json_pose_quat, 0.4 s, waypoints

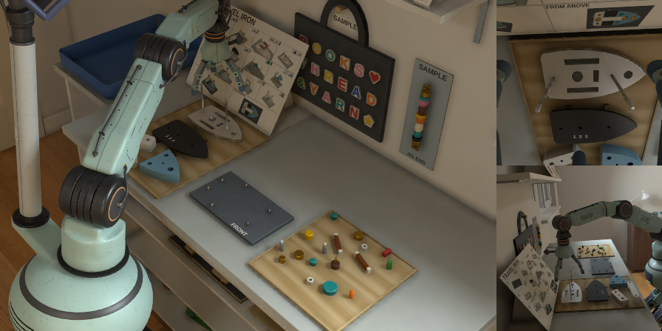R 572 307 147, 0 0 -100, -54 -84 0, 142, tips 0 -82 147, 71 41 147, -71 41 147. Base. Camera -560 -1107 1261, 52 58 -62, 75 -66 0
{"arm": {"position": [0.572, 0.307, 0.147], "rotation": [0.001, -0.960, 0.280, 0.000], "gripper": 0.142, "thumb": [0.000, -0.082, 0.147], "index": [0.071, 0.041, 0.147], "middle": [-0.071, 0.041, 0.147]}, "base": [0.000, 0.000, 0.000]}

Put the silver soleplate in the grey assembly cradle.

{"arm": {"position": [0.571, 0.307, 0.021], "rotation": [0.001, -0.960, 0.280, 0.001]}}
